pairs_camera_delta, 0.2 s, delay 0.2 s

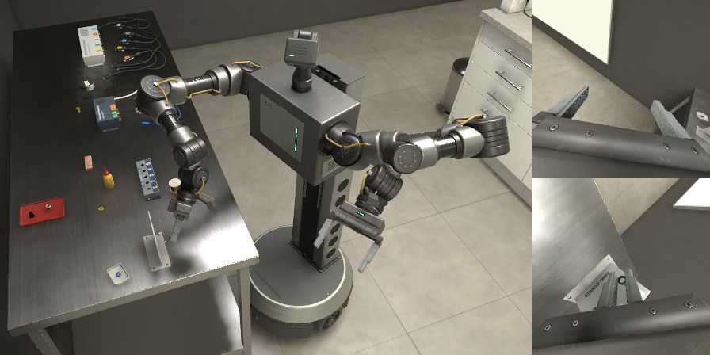R -291 187 1491, -31 95 9, 13 14 -98, 15. L 174 183 1121, -54 81 -21, -80 -42 44, 110. Base. Camera 1291, 1 -71 -70

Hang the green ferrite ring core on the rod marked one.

R: position x=-10 y=+5 z=+0 grip=-15 | L: position x=+0 y=+0 z=+0
